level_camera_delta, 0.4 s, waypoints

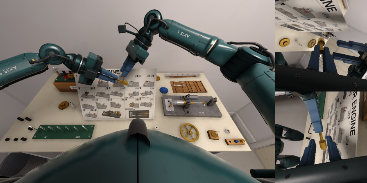R -57 287 351, -55 77 -32, -31 16 94, 26. L -102 308 331, 77 62 14, 56 -77 32, 9. Base. Head 0 50. Camera 594, 0 77 64, 100 0 0

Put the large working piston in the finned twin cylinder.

R478530486499501503500 L500500499500500500491 B500500500
